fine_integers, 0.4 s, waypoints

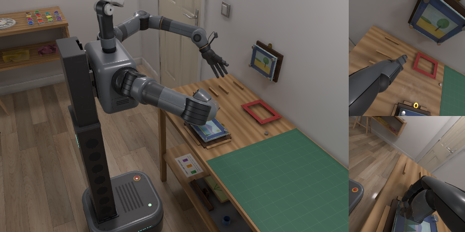R 404 -116 856, 0 -1 -100, 19 98 0, 11, tips 17 31 123, 25 61 125, 6 58 124, -14 43 56. L 627 -20 1029, -9 -86 -50, -65 -33 68, 27, tips 58 -103 74, 33 -140 101, 6 -153 101, -22 -144 97. Base. Camera -224 -1243 1867, 34 71 -61, 91 -43 0
40417,-11569,85559,3073,31238,-78,1144,1688,3135,12345,2473,6078,12505,560,5780,12408,-1353,4253,5647,62690,-2030,102862,19562,-7848,3409,2665,5814,-10310,7422,3290,-13951,10064,560,-15300,10127,-2186,-14413,9705,0,0,0

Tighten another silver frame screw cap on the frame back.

40319,-11594,85701,-4906,30985,-66,1697,1701,2884,12363,2483,6279,12523,560,6140,12459,-1340,4258,5638,62597,-2034,102900,19599,-7770,3467,2621,5884,-10330,7444,3375,-14232,9693,560,-15221,10208,-2175,-14416,9701,4,0,2
